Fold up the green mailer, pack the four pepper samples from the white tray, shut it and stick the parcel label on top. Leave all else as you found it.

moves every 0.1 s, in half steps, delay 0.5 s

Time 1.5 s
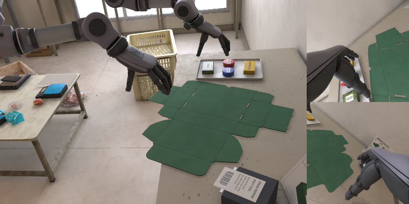C533 R482607438500600500599500487096t515488623i526605624m505606625r484606622l460602603e376557438 L545634540500600500401500513096t515512623i526395624m505394625r484394622l460398603e451574586

hold
Lt507496501i500497499m500499500
Lt537474501i501491496m500491499r500496499
Lt558443487i503475486m500478495r499486495l499495497
Lt551418467i504468477m500461483r497472485l498490493
Lt511411453i504470475m500464479r497469480l496483486
Lt486438463i502484485l496483484
Lm500491491r499489489l498490489
Lt486489496i500497496r499495495
Lt492495499i500499498l500500499
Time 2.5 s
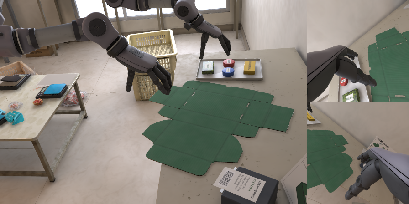C533 R482607438500600500599500487096t515488623i526605624m505606625r484606622l460602603e376557438 L545634540500600500401500513074t574461612i528373613m505370620r482379616l459393600e451574586

Rt507504501i500503499m500501500 Lt492496499r500499499l500500499
Rt537527501i501509496m500509499r500504499 Li500499499r500500499l500500499
Rt558557487i503525486m500522495r499514495l499505497 Lt500500499i500499499r500499499l499497496
Rt551582467i504532477m500539482r497528485l498510493 Lt502500499r500500499
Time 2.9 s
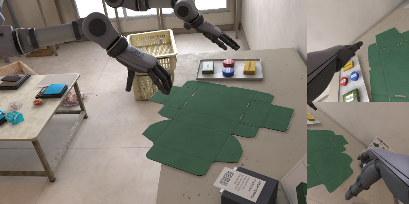C533 R482607438500600500599500487096t515488623i526605624m505606625r484606622l460602603e376557438 L545634540500600500401500513032t561400576i530358599m505347603r480356598l456380588e451574586

Rt511588453i504530475m500536479r497531480l496517486 Li500499498r500501501
Rt486562463i502516485l496517484
Rm500509491r499512489l498510489
Rt488510495i500503496 Li500499499
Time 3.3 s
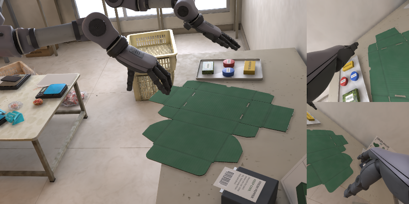C533 R482607438500600500599500487089t551511624i527614621m505616624r483611620l460603603e376557438 L545634540500600500401500513028t554396575i530359600m505347602r480355597l457382590e451574586

Rt494504498i500501498l500500499 Li500499499
Rt495503499l500500499 L501500502
Ri500501499l500500499 L506500504500498496500i500498498
Ri500501499l499503496 L513502512503496490500i500497496
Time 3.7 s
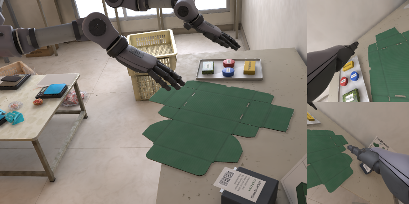C533 R482607438500600500599500487033t563599576i530642599m505652603r480642600l456621587e376557438 L545634540500600500401500513027t556396574i530360601m505347602r480356598l456380589e451574586

L522504517502496484500
Ri500501498 L530502525503494477500i500499499
L539500532503494471500i500500499
L542498533503496466500
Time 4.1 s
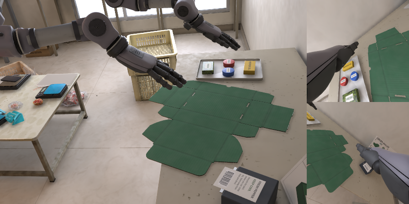C533 R482607438500600500599500487029t557603575i530640601m505653602r480645598l457619590e376557438 L546634541500600500401500513028t556396574i530359600m505347602r480356598l456380589e451575586

Ri500503496 L545494536503498460500i500499498
L542490534503502455500
L538486530503508454500
L531482522502514452500
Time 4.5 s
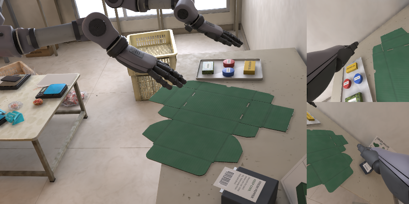C533 R482607439500600500599500487029t556604575i530641600m505653602r480645598l456620589e376557438 L551634545513599502401513509028t556396574i530358599m505347602r480356598l456380588e450576587

L521482513501522450500
L507482501500532452500
L498474494499540455500
L498458496498546460500
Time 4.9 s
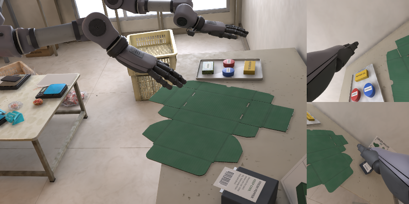C533 R482607438500600500599500487028t556604575i530640601m505653602r480645598l456620589e376557438 L561632552541591504409540510029t556396574i530357597m505347602r480356598l456380588e449578591

L502444499497548467500
L501446502500550478500
L492460506507550491500
L483480516514548503500
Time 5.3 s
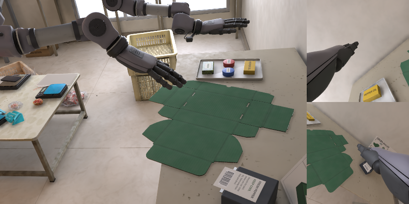C533 R482607438500600500599500487028t556604575i530640601m505653602r480645598l456620589e376557438 L566627553571569491435571527029t556396574i530357597m505347602r480356598l456380588e446581596

L476496525519542514500
L472510537523536523500
L470520549526528531500
L473524561530520535500
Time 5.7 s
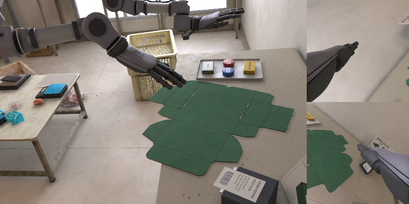C533 R482607438500600500599500487028t556604575i530640601m505653602r480645598l456620589e376557438 L565616552574557465461580546029t556396574i530357597m505347602r480356598l456380588e447582601

L475524571533512538500
L477520576532502536500
L479516576530496535500
L481514575526490532500
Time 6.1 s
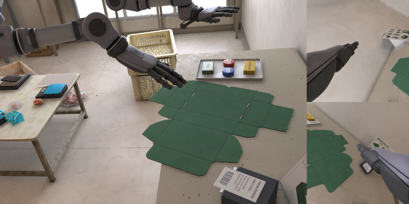C533 R482607438500600500599500487028t556604575i530640601m505653602r480645598l456620589e376557438 L559618559555572458466566567029t556396574i530357597m505347602r480356598l456380588e448582606

L485508569525488529500
L485504558523488523500
L489500546518490517500
L491500532511492511500
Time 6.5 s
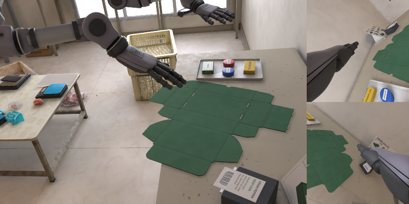C533 R482607438500600500599500487028t556604575i530640601m505653602r480645598l456620589e376557438 L554623573535589472457542580029t556396574i530357597m505347602r480356598l456380588e449582610

L497500519507496506500
hold
hold
hold
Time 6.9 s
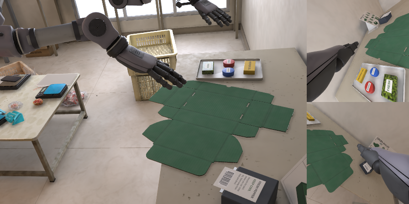C533 R482607438500600500599500487028t556604575i530640601m505653602r480645598l456620589e376557438 L550625587518598490445519581029t556396574i530357597m505347602r480356598l456380588e450581612

R497504503500498500500
R488528522497488508500
R475552545495476515500
R472562563496468517500
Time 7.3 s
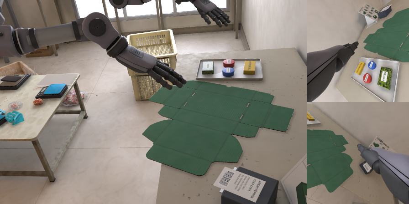C533 R482607438500600500599500487028t556604575i530640601m505653602r480645598l456620589e376557438 L549624591515599494442514580029t556396574i530357597m505347602r480356598l456380588e450581613

R475556565497464514500
R479548565498464512500
R481542569500464511500
R485536573502464510500
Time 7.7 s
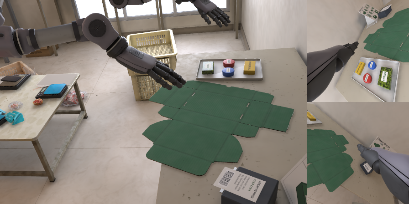C533 R479613443495600498600505495028t556604575i530641601m505653602r480645598l456620589e376564444 L549625590515599494442514580029t556396574i530357597m505347602r480356598l456380588e450581613

R489532574503462507500
R492528575504462505500
R494522574505464502500
R494516574507464501500
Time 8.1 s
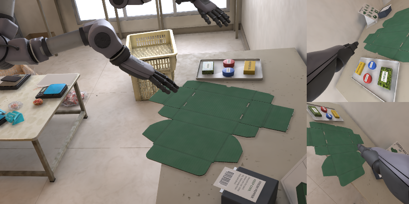C533 R475622455488599495598513517028t556604575i530641601m505653602r480645598l456620589e377576459 L549625590515599494442514580029t556396574i530357597m505347602r480356598l456380588e450581613

R496514575508462499500
R500510574508462499500
R500506574507464497500
R500502574508464494500
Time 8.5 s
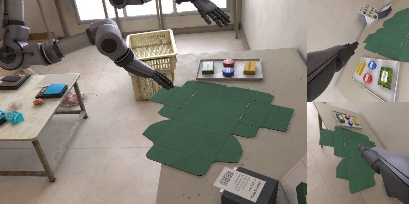C533 R473629472485599493587516546028t556604575i530641601m505653602r480645598l456620589e380585474 L549625590515599494442514580029t556396574i530357597m505347602r480356598l456380588e450581613

R502500573510464494500
R504496572510464492500
R506492573509466490500
R505490569511466489500
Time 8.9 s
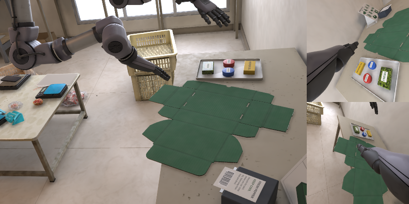C533 R472631487488599494572512568028t556604575i530641601m505653602r480645598l456620589e385590487 L549625590515599494442514580029t556396574i530357597m505347602r480356598l456380588e450581613

R504488568511466489500
R507486569512466487500
R507484569512468487500
R506480567512468487500
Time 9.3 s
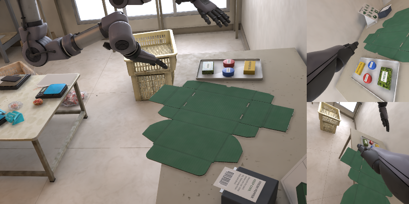C533 R473630503496600498552504585028t556604575i530641601m505653602r480645598l456620589e389592501 L549625590515599494442514580029t556396574i530357597m505347602r480356598l456380588e450581613

R506478562511470485500
R505486539507482491500
R502496514
hold
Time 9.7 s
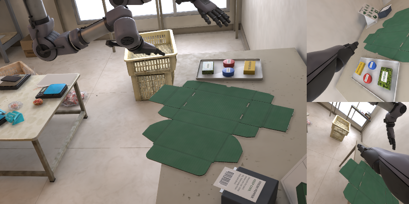C533 R475628515504600505533494594028t556604575i530641601m505653602r480645598l456620589e393592512 L549625590515599494442514580029t556396574i530357597m505347602r480356598l456380588e450581613

hold
hold
R500500500 B504494498
B511484495
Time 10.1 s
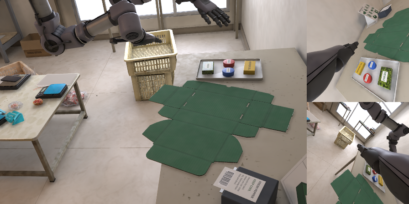C533 R476625526510599512516487598028t556604575i530641601m505653602r480645598l456620589e396591520 L549625591515599494442514580029t556396574i530357597m505347602r480356598l456380588e450581613

B519472491
B526462488
B531454486
B536448485
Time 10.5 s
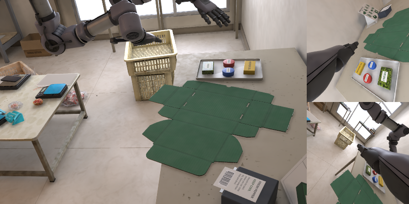C533 R476625526510599512516487598028t556604575i530641601m505653602r480645598l456620589e396591519 L549625590515599494442513580029t556396574i530357597m505347602r480356598l456380588e450581612

B537445484
B536446483
B533450484
B529456486
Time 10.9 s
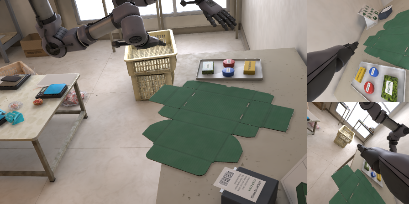C533 R483625508510599512519487597028t556604575i530641601m505653602r480645598l456620589e402591504 L558625570515599494445514582029t556396574i530357597m505347602r480356598l456380588e460581595

B524465489
B516475492
B506487496
hold
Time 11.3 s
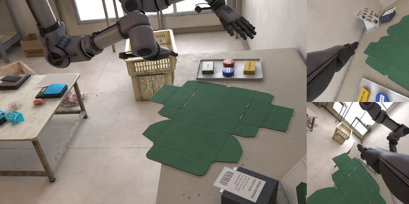C533 R492625479511599511524487596028t556604575i530641601m505653602r480645598l456620589e411591479 L570625537514599493449514585029t556396574i530357597m505347602r480356598l456380588e473581568

hold
hold
hold
hold
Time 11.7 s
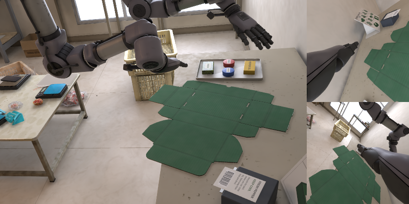C533 R496625464511599511526487596028t556604575i530641601m505653602r480645598l456620589e415591466 L575624520514599493451514586029t556396574i530357597m505347602r480356598l456380588e479581553

hold
hold
R500504500 L500504500
R500514500e500514500 L500514500e500514500
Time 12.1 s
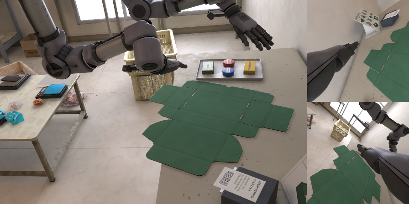C533 R495625465511599511526487596028t556604575i530641601m505653602r480645598l456620589e414591467 L575624521514599493451514586029t556396574i530357597m505347602r480356598l456380588e478581554

R500530500e500532500 L500530500e500532500
R500544500e500546500 L500544500e500546500
R500552500e499546498 L500552500e500546500
R500556500e497546499 L500556500e500546500
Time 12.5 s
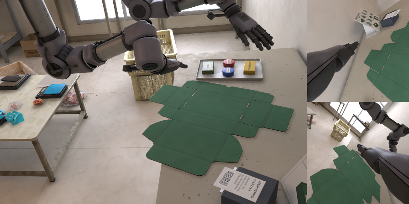C533 R495625465511599511526487596028t556604575i530641601m505653602r480645598l456620589e414591467 L575625521514599492451514586029t556396574i530357597m505347602r480356598l456380588e478581554

R500550500e497544499 L500548500e500544500
R500546500e498544501 L500546500e500544500
R500544500e500544500 L500544500e500544500
R500542500e500544500 L500542500e500544500
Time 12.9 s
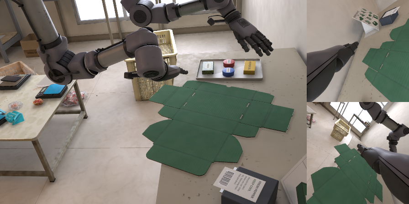C533 R495635465511599511526487596028t556604575i530641601m505653602r480645598l456620589e414599466 L575635521514599492451514586029t556396574i530357597m505347602r480356598l456380588e478589554

R500542500e500544500 L500542500e500544500
R500544500e500544500 L500544500e500544500
R500540500e500542500 L500542500e500544500
R500540500e501544502 L500540500e500544500
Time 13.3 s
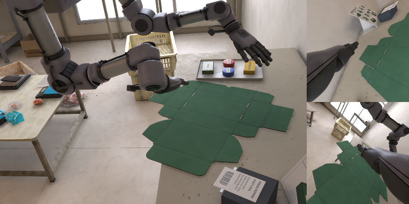C533 R495643465511599511526487596028t556604575i530641601m505653602r480645598l456620589e414608466 L575643521514599492451514586029t556396574i530357597m505347602r480356598l456380588e478598554

R500530500e503544501 L500530500e500544500
R500518500e503530501 L500518500e500530500
hold
hold
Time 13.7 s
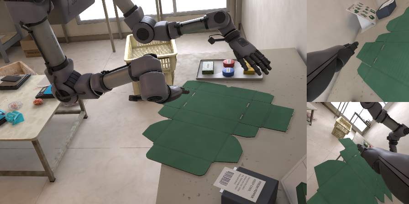C533 R495652465511599511526487596028t556604575i530641601m505653602r480645598l456620589e414617466 L575652521514599492451514586029t556396574i530357597m505347602r480356598l456380588e478607554

hold
hold
R497508499500502500500 L499506498
R484540498500514500500 L497538493
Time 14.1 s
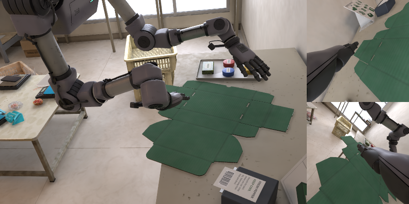C533 R495656465511599511526487596028t556604575i530641601m505653602r480645598l456620589e415623467 L575656521514599493451514586029t556396574i530357597m505347602r480356598l456380588e478613554

R469574498500528500500 L493574488
R458594498500534500500 L488596486
R462592496499534498500 L490592487
R477574497499522498500 L495572489
R491554499 L498552494
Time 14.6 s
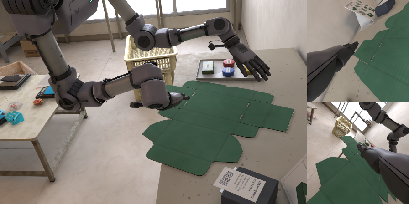C533 R494659464512599510530487594028t556604575i530641601m505653602r480645598l456620589e412623467 L575659521514599492451514586029t556396574i530357597m505347602r480356598l456380588e478613553

R502542499 L502540499
R502534499 L503534501
R500522500 L501522502
Rm500499502
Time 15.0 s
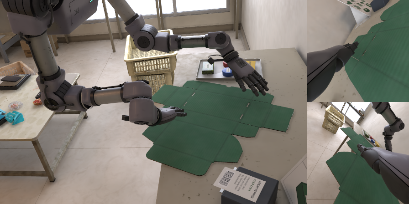C533 R487677464513599508549487586028t556604575i530641601m505653602r480645598l456620589e399622468 L573677518514599492451513586029t556396574i530357597m505347602r480356598l456380588e479612551

Ri500497503m500499502 L496508502
Ri500499500m500498503 Lm500503504
R497508497i500496503m500497503 L493506505502498504500i500502503m500504505
R493506477494498502500 L474504521503494503500
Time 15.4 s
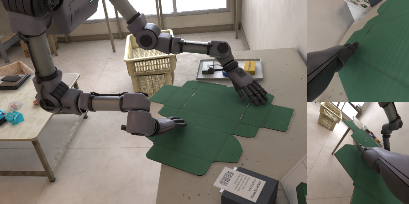C533 R488683464515599509549485586031t556604575i530644596m505655599r480645598l456620589e399622465 L573683518515599492451515586031t556396574i530356595m505345599r480356598l456380588e481611551

R491504456494494502500i500499499m500497504 L452504541503492503500i500503504
R488504438494492502500i500499499m500496505 L434504551503490503500i500502503m500504505
R489504435495492504500i500499499 L430506550503490503500i500503503m500505505
R494504438495492504500i500499498m500496504 L431506548503492503500
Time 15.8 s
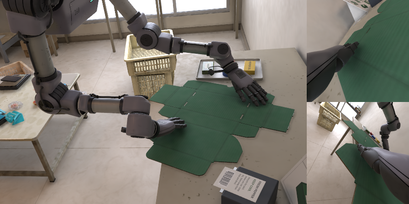C533 R488683464515598510549484585031t556604575i530644597m505655600r480645598l456620589e398622465 L573683518515598491451516586031t556396574i530355595m505344599r480356598l456380588e481611552

R496506439494492502500i500497500m500496505 L428506547503492503500i500504504m500505505
R498504438496492502500i500499498m500495506 L426506546503492503500i500503503m500505506
R500504437496492502500i500500497m500494507 L425506544503492503500m500505506
R507504439497490503500i500501498m500495506 L426506541502494504500
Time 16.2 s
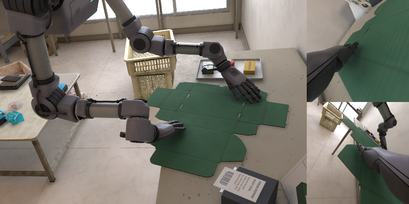C533 R486683454515598510545484588031t556604575i530644596m505655600r480645598l456620588e397623452 L563683527516598492445515582030t556396574i530356596m505345600r480356598l456380588e467619558

R512502441497490503500 L427506539502494504500
R519502442496490502500i500499503m500493508 L425506538503492503500m500506506
R522502443496490502500i500499504 L420506533503490503500
R527502446496490502500i500499504 L419506529504492505500m500506506
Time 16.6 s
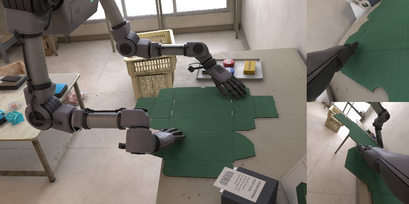C533 R486683442514598511539484591031t556604575i530644593m505656599r480645598l456620588e399622438 L549683535516598493440516578030t556396574i530357596m505346601r480356598l456380588e450623565

R533502450496490502500m500492509 L419506525502492506500i500502503
R537504452496490502500i500498503m500491509 L419506518502490506500m500506507
R538504456496492502500m500491509 L418508512503490503500
R543504456496492502500i500498503m500490510 L416508506503490503500i500502502
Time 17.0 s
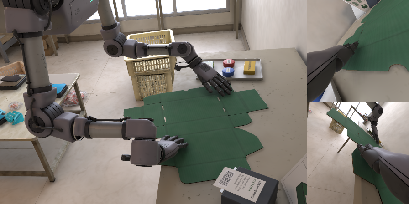C533 R490683430513598512532485593032t556604575i530644594m505656599r480645598l456620588e406620428 L535683542517598493436516575029t556396574i530357597m505346601r480356598l456380588e434623572

R546504459494492502500i500498503 L418506499504490505500i500502502
R550504464494492502500i500497504 L415506494502490506500
R550504469494494502500 L418506490502490506500i500503503m500507508
R540504477494496502500i500498503m500490510 L433506489502492506500
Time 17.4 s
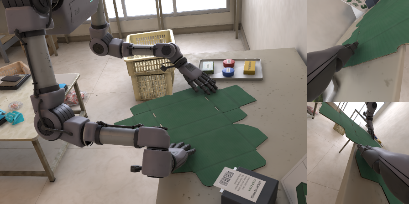C533 R497683421513598513525484595031t556604575i530645595m505655600r480645598l456620588e418618422 L520683546517598494431516571030t556396574i530356597m505346601r480356598l456380588e418621575

R534504482494498502500m500490511 L446506490504494505500i500503503
R518504491i500499501m500490511 L470506495m500508508
Ri500497504
hold
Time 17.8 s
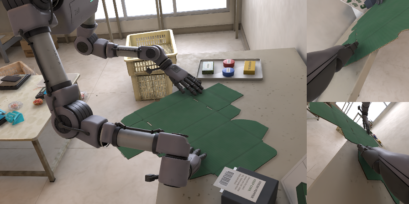C533 R507683415512598514519484597031t556604575i530645596m505654600r480645598l456620588e433614420 L504683545518598496426516566029t556396574i530357597m505346601r480356598l456380588e402616571

Ri500498502m500490510
L494502502502502506500
Ri500499501 L506478498502508506500
Ri500499500 L521454493502518504500i500503503
